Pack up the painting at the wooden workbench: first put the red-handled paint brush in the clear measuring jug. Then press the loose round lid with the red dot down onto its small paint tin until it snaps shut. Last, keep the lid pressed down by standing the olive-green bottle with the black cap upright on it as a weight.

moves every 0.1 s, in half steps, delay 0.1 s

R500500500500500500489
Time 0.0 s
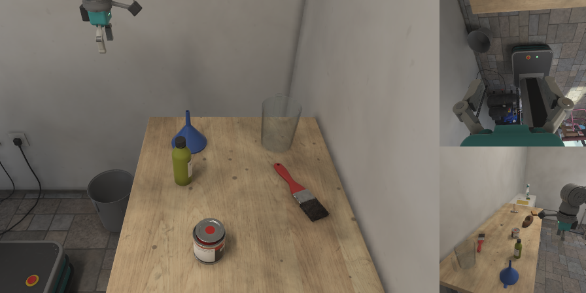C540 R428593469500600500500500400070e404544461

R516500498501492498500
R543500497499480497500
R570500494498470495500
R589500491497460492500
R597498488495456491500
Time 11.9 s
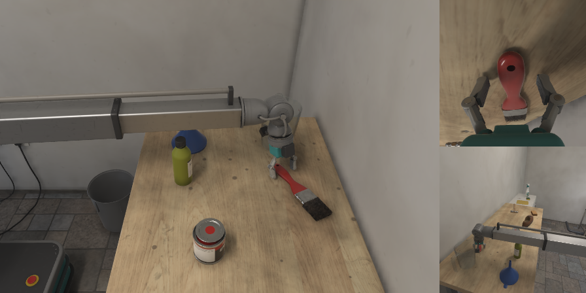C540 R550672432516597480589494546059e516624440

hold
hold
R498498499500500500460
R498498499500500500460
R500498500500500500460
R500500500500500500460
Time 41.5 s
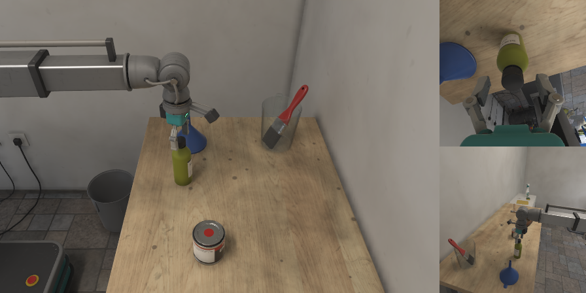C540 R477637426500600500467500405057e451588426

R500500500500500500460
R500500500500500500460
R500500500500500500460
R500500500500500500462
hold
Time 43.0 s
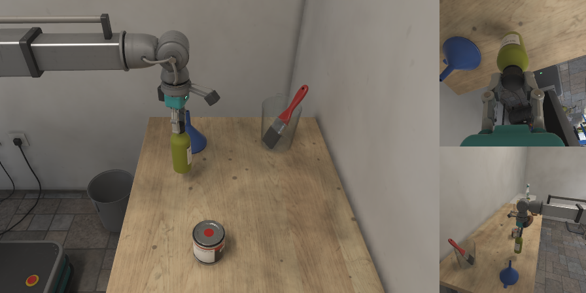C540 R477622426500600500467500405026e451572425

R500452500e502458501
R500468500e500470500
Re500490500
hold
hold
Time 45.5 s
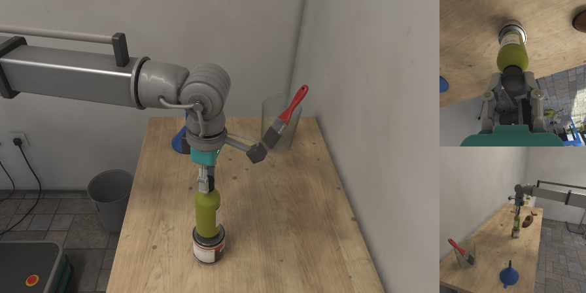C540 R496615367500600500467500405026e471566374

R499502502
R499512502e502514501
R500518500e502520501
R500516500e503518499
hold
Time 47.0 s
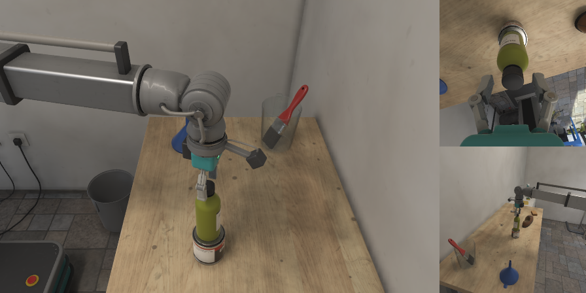C540 R496618368500600500467500405055e471569374

hold
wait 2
R498496499
R498486499e500486500
R500468500e502470501
R500454500e502458501
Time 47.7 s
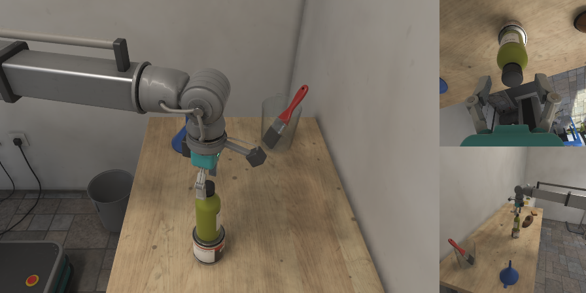C540 R496615367500600500467500405055e471566374

R500444500e502456501
R500444500e502456501
R500444500e502458501
R500446500e500458500
R500456500e500458500
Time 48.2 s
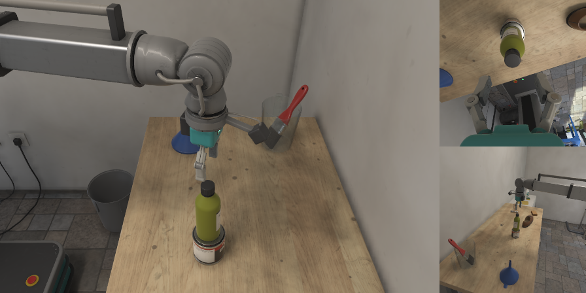C540 R496602367500600500467500405055e471553374

R500474500e500474500
hold
hold
hold
R498498499
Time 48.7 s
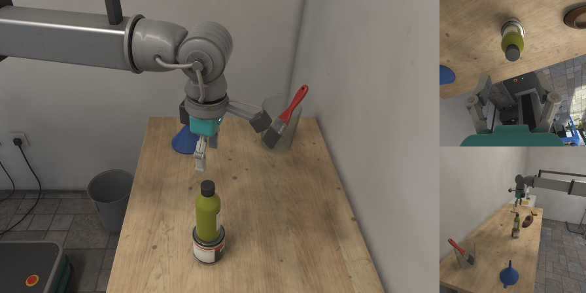C540 R496599367500600500467500405055e471550374

hold
hold
hold
hold
hold
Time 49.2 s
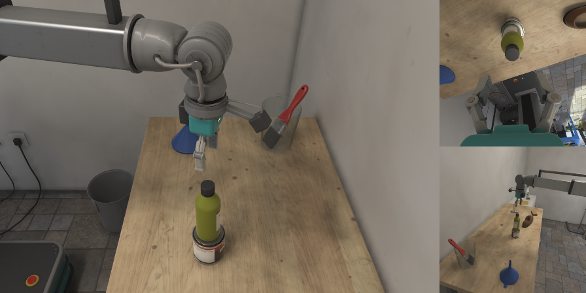C540 R496599367500600500467500405055e471550374

hold
hold
hold
hold
hold
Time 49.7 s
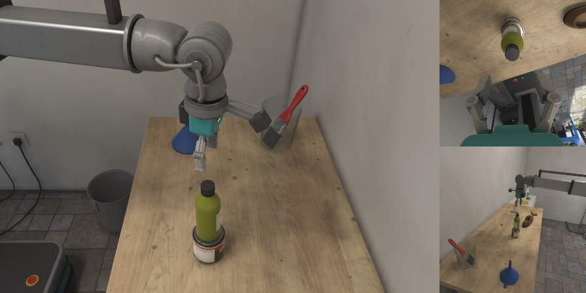C540 R496599367500600500467500405055e471550374

done
